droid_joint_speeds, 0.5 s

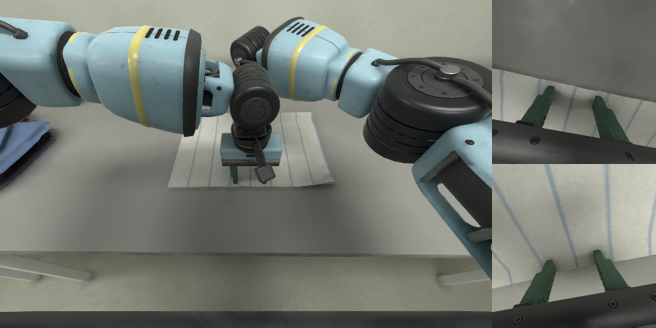R joints 130 -2 -102 43 -89 75 -133, 708 -13 16, 26 0 -96, 1 100 0, 56. L joints 140 11 -106 98 104 -75 83, 470 -9 15, 0 0 -100, 0 100 0, 56. Torso joints 278. Base. Head 0 52. Camera 227 0 372, 62 0 -78, 0 -100 0

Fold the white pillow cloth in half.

[0.00, -0.01, 0.00, -0.03, 0.01, 0.01, -0.02, 0.58, 0.00, 0.00, 0.00, 0.00, 0.00, 0.00, 0.00, 0.58, 0.000, 0.000, 0.000, 0.000, 0.00, 0.00]
